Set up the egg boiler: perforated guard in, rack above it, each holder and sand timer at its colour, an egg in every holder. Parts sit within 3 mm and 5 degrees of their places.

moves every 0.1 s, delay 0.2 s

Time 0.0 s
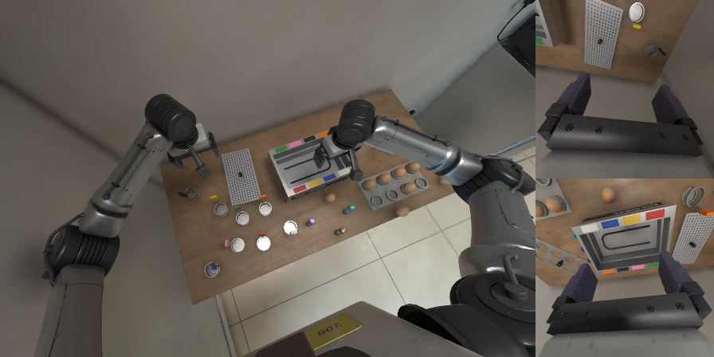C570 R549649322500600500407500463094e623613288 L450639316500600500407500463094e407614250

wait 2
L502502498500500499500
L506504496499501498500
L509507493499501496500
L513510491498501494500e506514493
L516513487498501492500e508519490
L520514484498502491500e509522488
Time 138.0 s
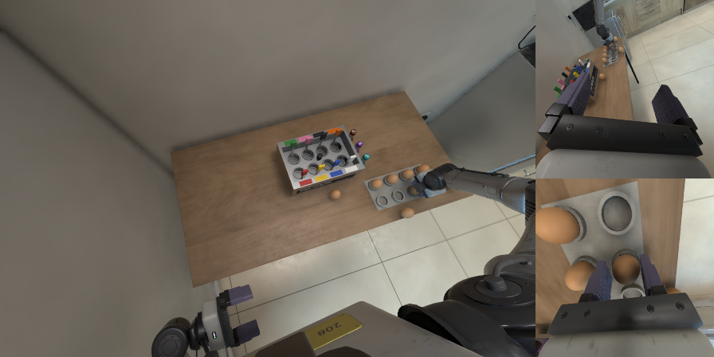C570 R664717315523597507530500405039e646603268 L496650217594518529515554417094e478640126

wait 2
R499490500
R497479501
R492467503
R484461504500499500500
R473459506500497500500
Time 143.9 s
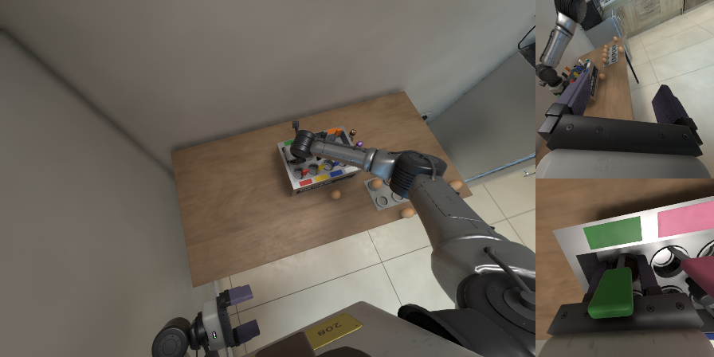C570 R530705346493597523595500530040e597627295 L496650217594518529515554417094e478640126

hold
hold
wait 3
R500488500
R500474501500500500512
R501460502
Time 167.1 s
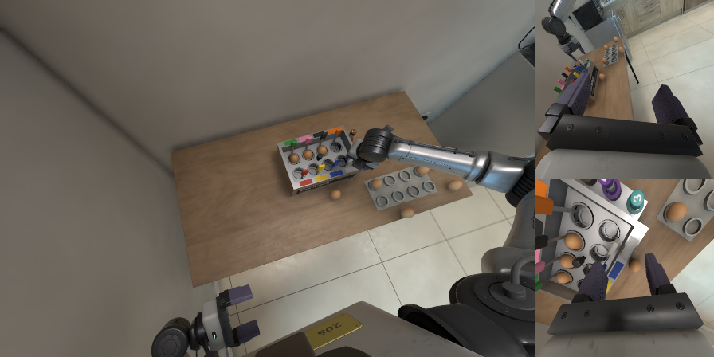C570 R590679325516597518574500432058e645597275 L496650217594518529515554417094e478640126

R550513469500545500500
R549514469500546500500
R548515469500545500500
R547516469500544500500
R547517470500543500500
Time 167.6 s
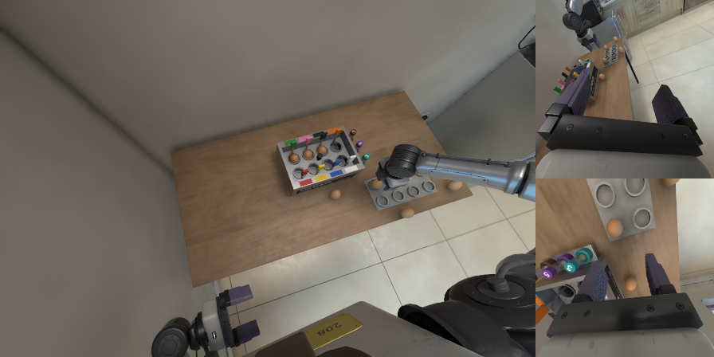C570 R615686309524597501501500400058e652586268 L496650217594518529515554417094e478640126

R546519470500539500500
R545521471500532500500
R542525473500522500500
R537528478500513500500
R524529485499506500500
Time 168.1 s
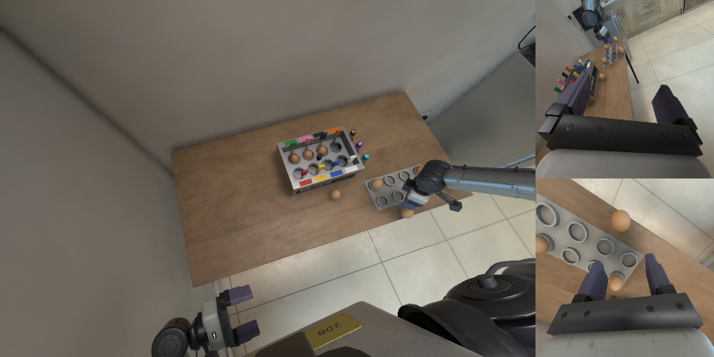C570 R639696294519597486438500421058e654581265 L496650217594518529515554417094e478640126

R513525491
R504515496
R502505499
hold
R500500501
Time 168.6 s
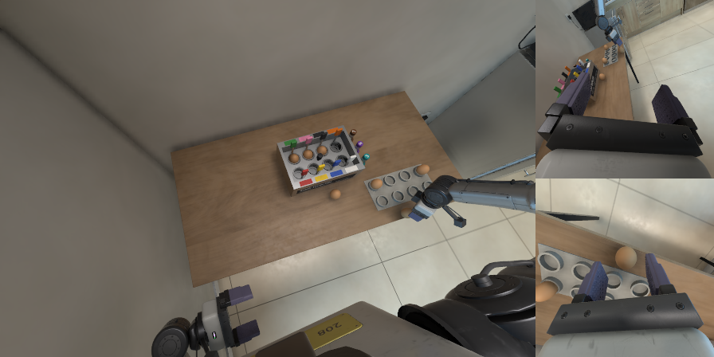C570 R649707288518597483432499427058e654588264 L496650217594518529515554417094e478640126

R499502500
R500512500
R500523500
R499527500
R499523500
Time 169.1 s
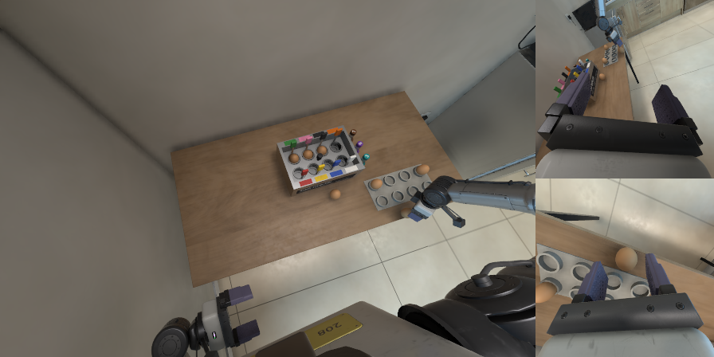C570 R649710288518597483432500426058e653593263 L496650217594518529515554417094e478640126

R501513501501500500500
hold
hold
R500500499500500500476
hold
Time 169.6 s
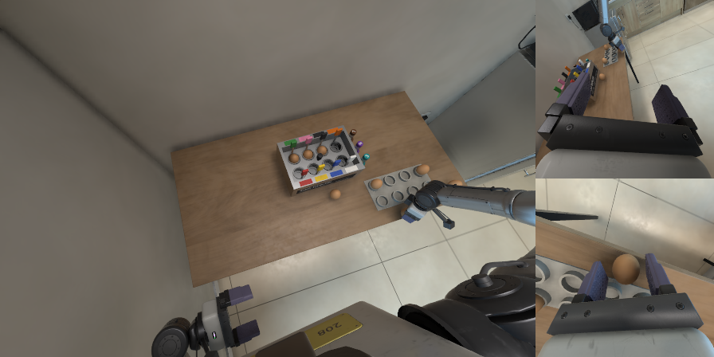C570 R649718288518597484432500426058e651599263 L496650217594518529515554417094e478640126

hold
hold
hold
hold
hold
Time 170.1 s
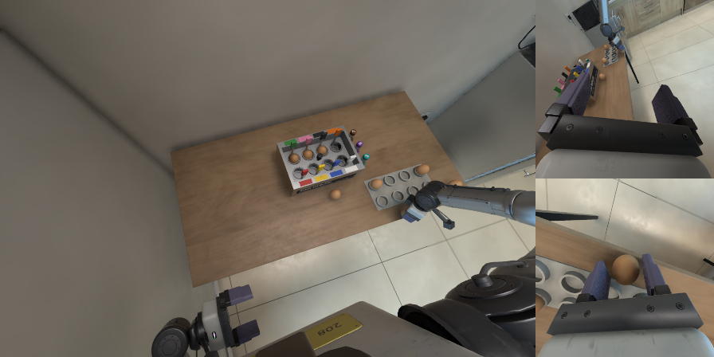C570 R649718288518597484432500426042e651599263 L496650217594518529515554417094e478640126

hold
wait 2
R496491502
R490481504
R480473509
R469470512500502500500
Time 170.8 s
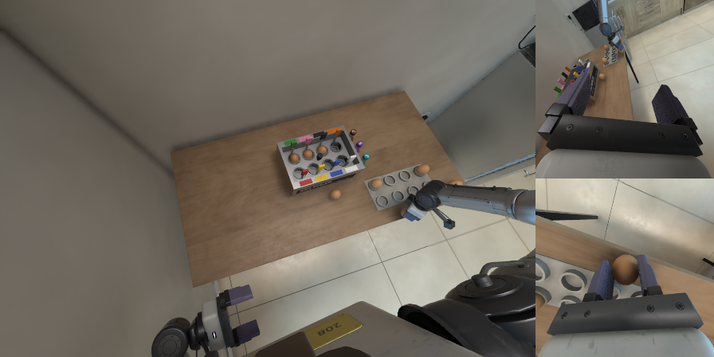C570 R647714289518597484432500426038e652596263 L496650217594518529515554417094e478640126

R459470515500503500500
R454471517500505500500
R452472518500506500500
R451474517500507501500
R450476518500508501500
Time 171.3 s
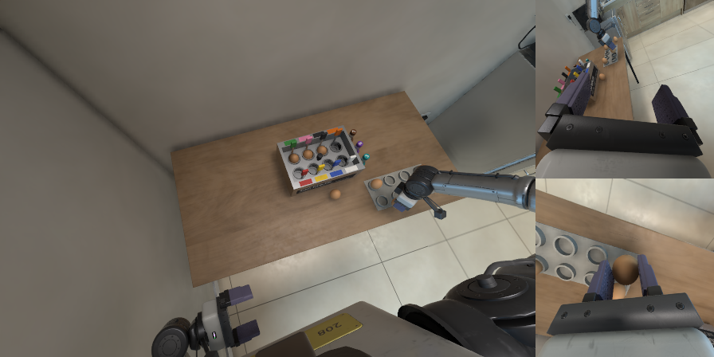C570 R627699296517597483428501431038e652590266 L496650217594518529515554417094e478640126

R451477518499509500500
R450477518499508500500
R450477518500508500500e486516515
R450478519500508500500
R449478519500508500500
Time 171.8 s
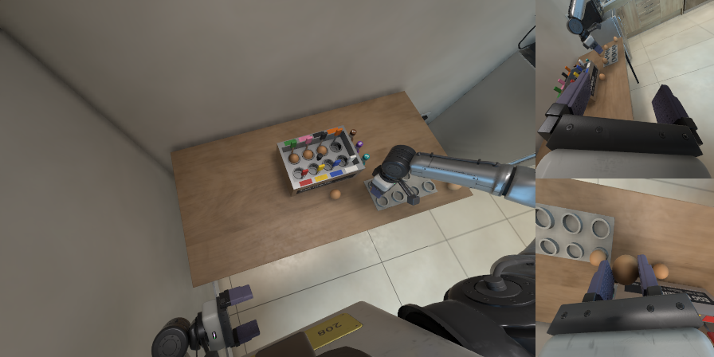C570 R601687305514597480418500442038e647597271 L496650217594518529515554417094e478640126

R449479518500509500500
R449479518500509500500
R449479519500508501500
R449480519500508501500
R449481519500508500500
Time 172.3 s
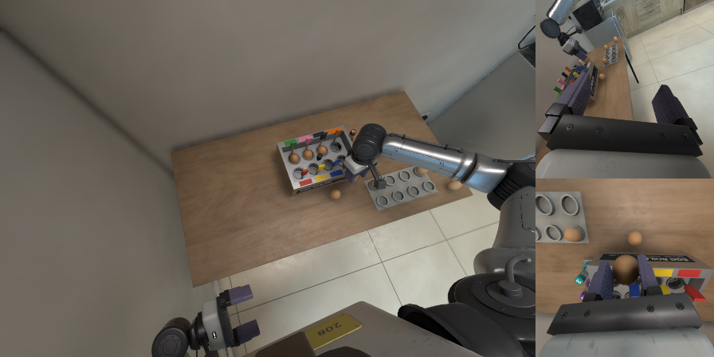C570 R575676315511597478411500455038e635609281 L496650217594518529515554417094e478640126

R448482519500509500500
R447484520500508500500
R449488519500506500500
R454494517500503500500
R461500514500502500500
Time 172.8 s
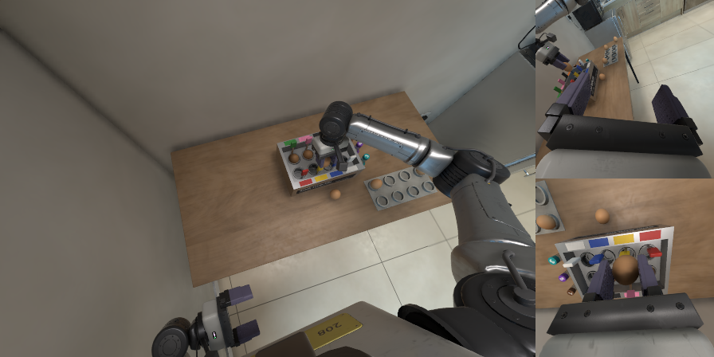C570 R548667325508597477405500468038e614618293 L496650217594518529515554417094e478640126

R475508510
R487513505
R496510501
R499504500
hold
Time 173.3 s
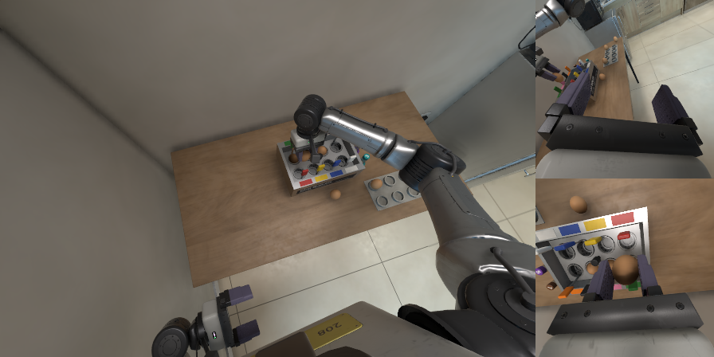C570 R536670329507597476405500470038e602622297 L496650217594518529515554417094e478640126

hold
hold
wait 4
R501508499
R501519499
R500532498
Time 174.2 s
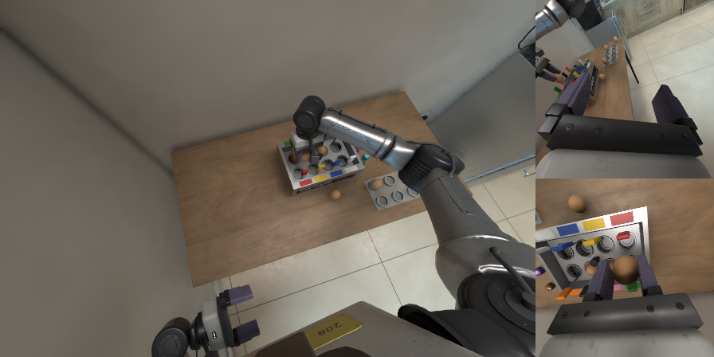C570 R536671329507597477405500470038e602622297 L496650217594518529515554417094e478640126

R499541497501500500500
R501547494
R503547492
R502540493
R501531496
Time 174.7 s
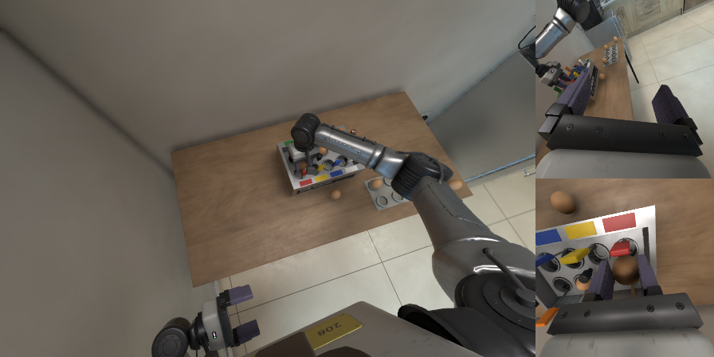C570 R536692327508597477405500470038e598629292 L496650217594518529515554417094e478640126

R500520499
R501513500
R501510500
R500509500e498500501
R499505500
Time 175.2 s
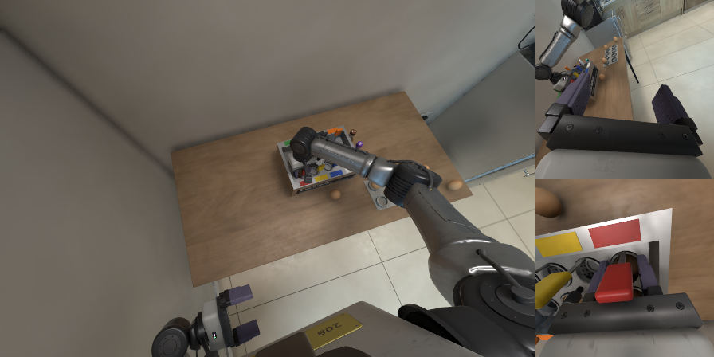C570 R537703326507597477405500470038e596633290 L496650217594518529515554417094e478640126

R500501501500500500510
R501499500500500500508
hold
R500500500
hold
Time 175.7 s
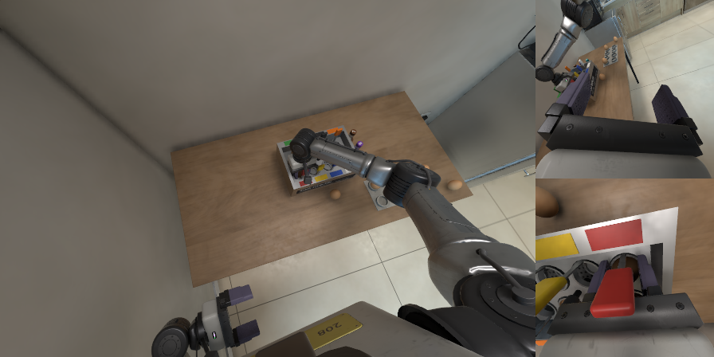C570 R537704326507597477405500470043e595632290 L496650217594518529515554417094e478640126

hold
hold
hold
hold
hold
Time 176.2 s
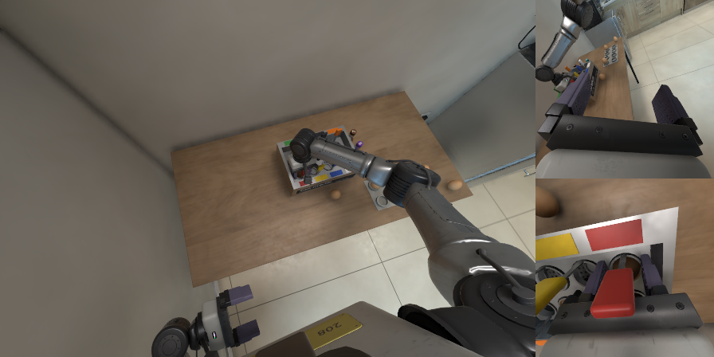C570 R537704326507597477405500470046e595633290 L496650217594518529515554417094e478640126

hold
hold
R500488500
R500474500500500500507
R501460501
R503452500
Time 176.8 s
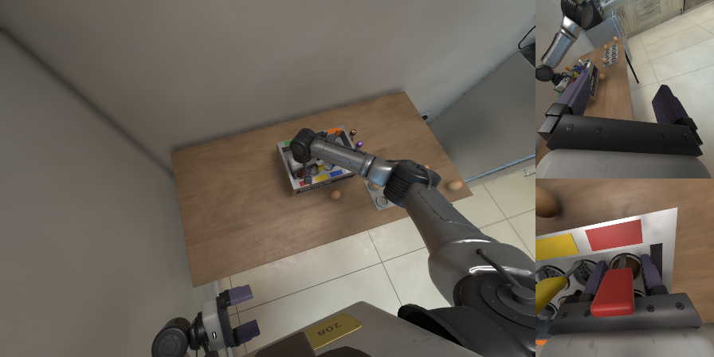C570 R537701326507597477405500470046e597631291 L496650217594518529515554417094e478640126

R507450497500497500500
R514455493500491500500
R520468490499478500500
R524481490499465500500
R523492490499457499500
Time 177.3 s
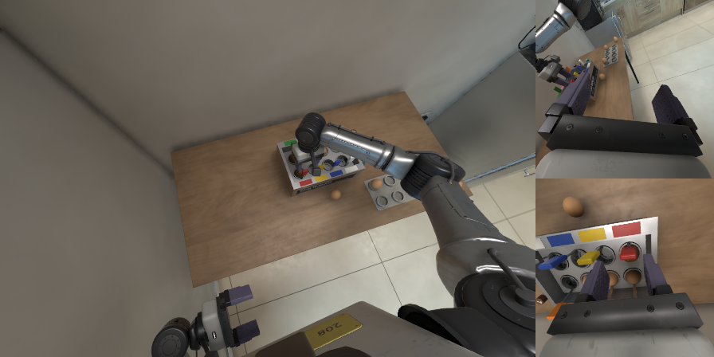C570 R541678324509597479408500462053e608623293 L496650217594518529515554417094e478640126

R522497491500455499500
R521501492500455500500
R521503492499455500500
R521505492499454500500e519483497
R520506492500454500500
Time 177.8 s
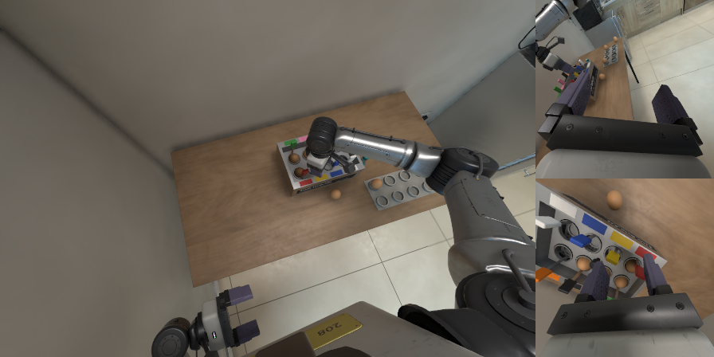C570 R552675320522597491460501408053e618615292 L496650217594518529515554417094e478640126

R520506492500454500500
R519508492500454500500
R518509492500454500500
R518510492500455500500
R518512492500455500500
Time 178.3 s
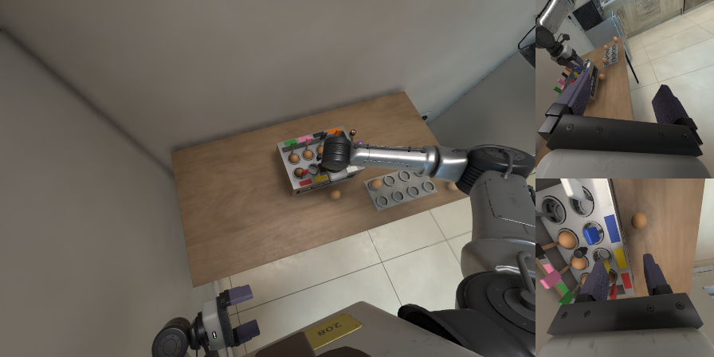C570 R563679315522597510541500409053e628607289 L496650217594518529515554417094e478640126

R519515491500455499500
R521523489500461499500
R522532489500470500500
R517541492500482500500
R509545495
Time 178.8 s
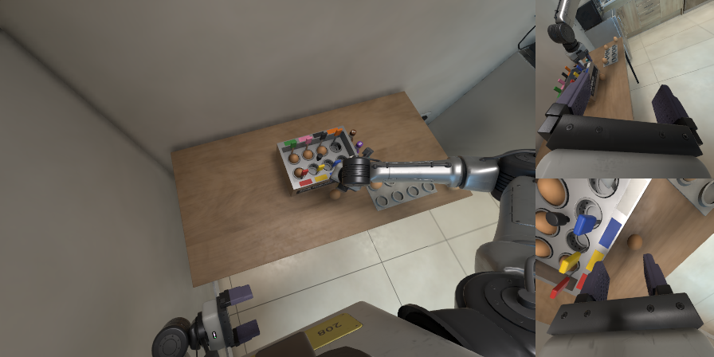C570 R573688311510597523592500461053e637602282 L496650217594518529515554417094e478640126

R502540498
R500530499
R501516500500500500500
hold
hold
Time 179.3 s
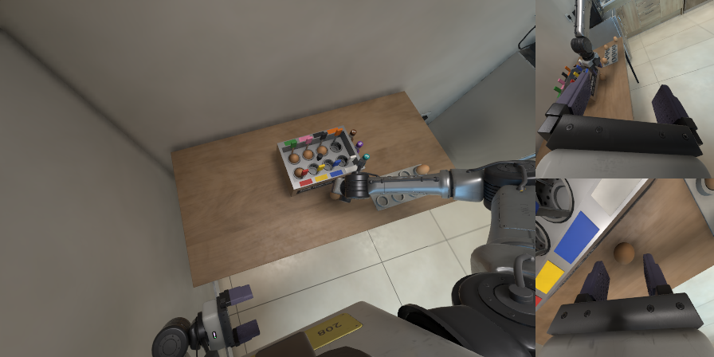C570 R576707309507597523596500472053e634610281 L496650217594518529515554417094e478640126

hold
hold
R499507503
R498514506
R497520505
R498521503
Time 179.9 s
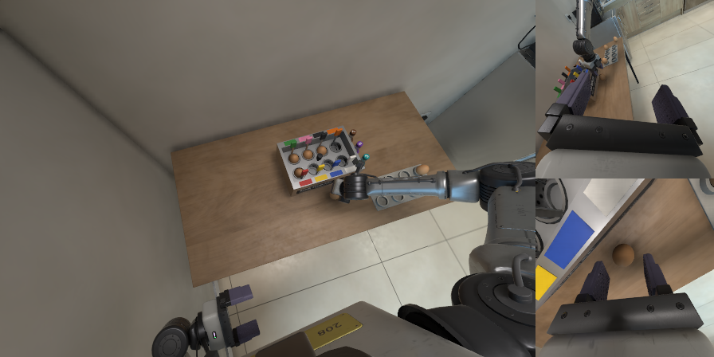C570 R576709310507597523596500472053e632612281 L496650217594518529515554417094e478640126

R500519501
R500514501
R501507500
R500502500
hold
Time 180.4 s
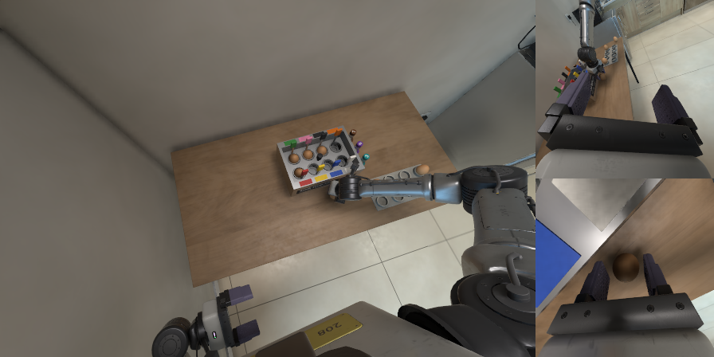C570 R576718311507597523596500472053e629617282 L496650217594518529515554417094e478640126

R500500500500500500481
hold
hold
hold
hold
hold
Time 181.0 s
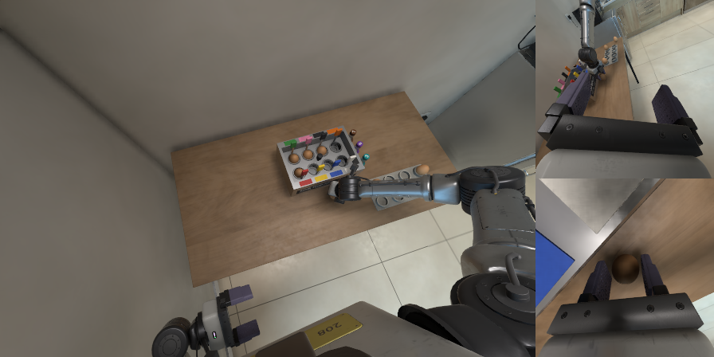C570 R576718311507597523596500472039e629617281 L496650217594518529515554417094e478640126

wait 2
R501490498
R502478496e510485502
R502464497
R501455500
R500449503
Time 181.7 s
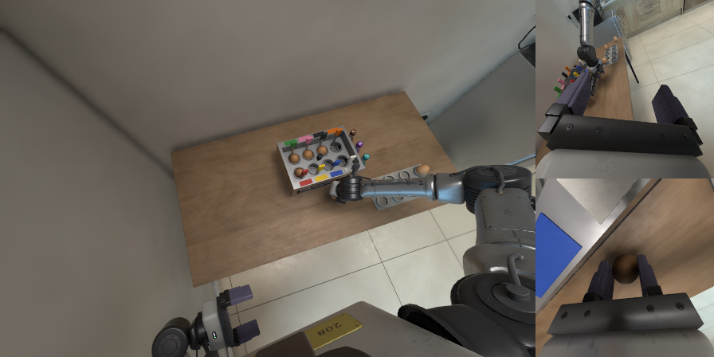C570 R576713310507597524596500472038e632611282 L496650217594518529515554417094e478640126

R500446507
R501445513500498500500
R501446518500497500500
R500451525500494500500
R500459531499490500500
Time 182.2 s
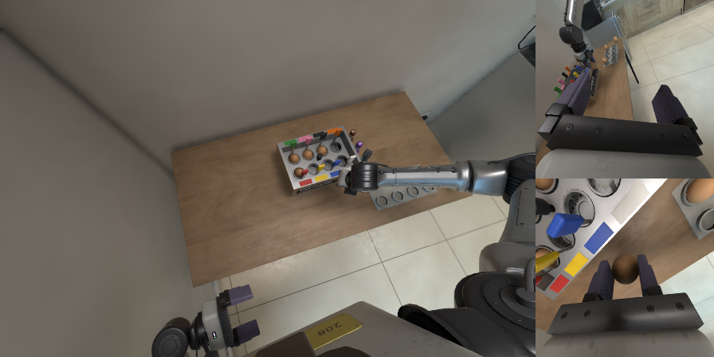C570 R577685313507597524596500473038e641596282 L496650217594518529515554417094e478640126

R500470538499485500500
R501480544500481500500
R501492549501478500500
R501500552500477500500
R502504551500478500500
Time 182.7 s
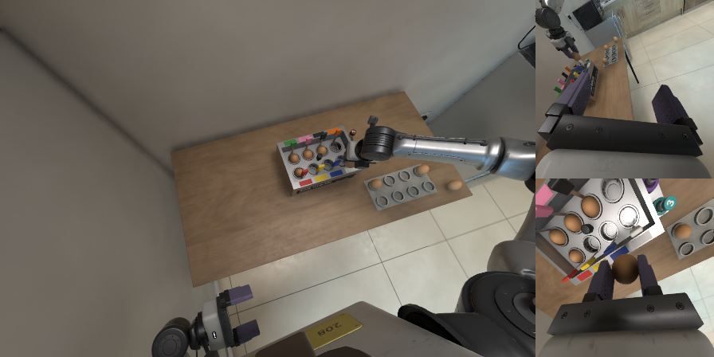C570 R577669332501597524600500498038e640590285 L496650217594518529515554417094e478640126

R502503548500480500500
R502503537501487500500
R501502526501494500500
R501501513
R500500505500499500500
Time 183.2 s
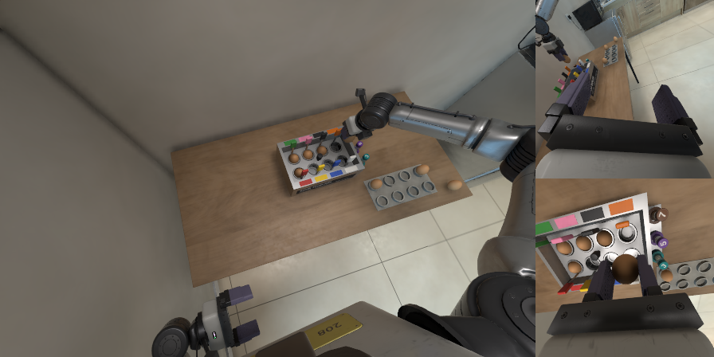C570 R577670355493597523596500529038e633593291 L496650217594518529515554417094e478640126

R500500500
hold
hold
hold
R500507500e498500502
R500515501e495503504
